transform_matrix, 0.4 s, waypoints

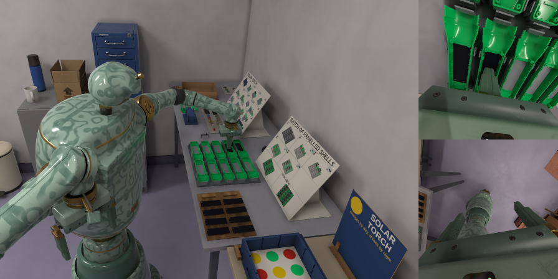R 237 -365 316, 1 1 -100, -43 -90 -1, 110. L 403 600 38, 0 0 -100, -90 -43 0, 0. Base. Camera 601 -789 895, -19 84 -51, 97 25 6
right matrix: 0.903 -0.430 0.014 0.237 -0.430 -0.903 0.008 -0.365 0.009 -0.013 -1.000 0.316; gripper: 0.110
left matrix: 0.433 -0.902 0.002 0.403 -0.902 -0.433 0.005 0.600 -0.004 -0.004 -1.000 0.038; gripper: 0.000
base: 0.000 0.000 0.000

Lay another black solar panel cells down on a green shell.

right matrix: 0.903 -0.430 0.014 0.238 -0.430 -0.903 0.006 -0.364 0.010 -0.012 -1.000 0.317
left matrix: 0.431 -0.902 0.000 0.403 -0.902 -0.431 0.002 0.600 -0.002 -0.001 -1.000 0.058
